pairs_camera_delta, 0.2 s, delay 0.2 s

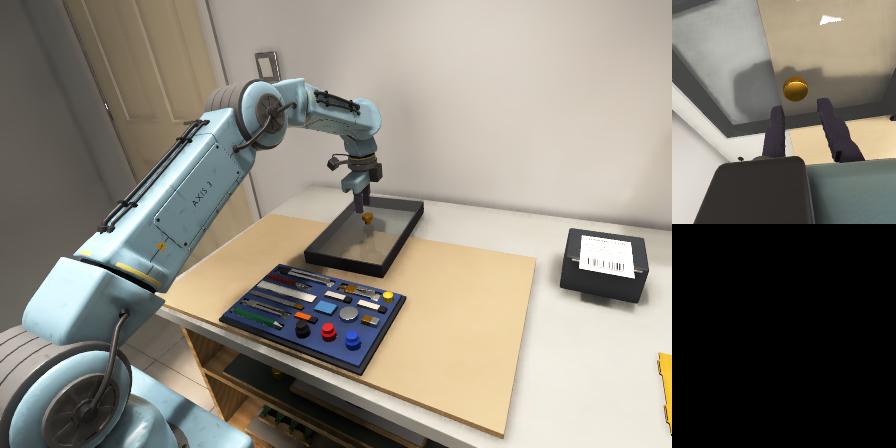R 73 -56 918, 12 87 47, -46 47 -76, 34. Base. Camera 499, -12 -87 -48

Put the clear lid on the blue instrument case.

position x=+5 y=+8 z=+3 rotation rx=+0.1 ry=-0.3 rz=-0.1 | base forward=+0 left=+0 turn_left=+0.0
